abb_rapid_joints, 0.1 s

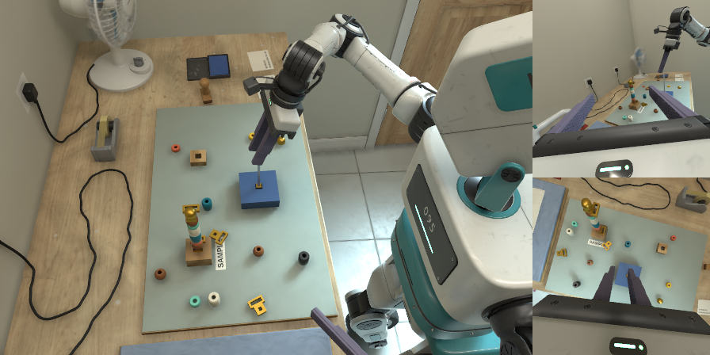R joints 99 63 -68 121 -87 102 53, 430 -265 235, 34 3 -94, 9 -100 0, 30. L joints 1 44 22 134 -77 56 -30, 424 174 292, 56 -83 -7, -83 -55 -6, 128. Torso joints 378. Base. Camera 488 386 1015, -7 -60 -80, -99 11 1
T_ROB_R: MoveAbsJ [98.9,63.1,-67.7,121.5,-86.6,101.8,53.1], vmax, fine, tool0;
T_ROB_R: g_MoveTo 29.6;
T_ROB_L: MoveAbsJ [1.3,44.3,22.1,134.4,-77.4,56.3,-29.8], vmax, fine, tool0;
T_ROB_L: g_MoveTo 128.0;
Set_torso [377.9];
Set_base [0.0,0.0,0.0];

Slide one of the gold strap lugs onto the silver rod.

T_ROB_R: MoveAbsJ [97.1,55.6,-69.2,122.7,-89.3,99.7,57.2], vmax, fine, tool0;
T_ROB_R: g_MoveTo 58.8;
T_ROB_L: MoveAbsJ [1.4,44.3,22.1,134.4,-77.4,56.3,-29.8], vmax, fine, tool0;
Set_base [-0.2,0.0,0.0];
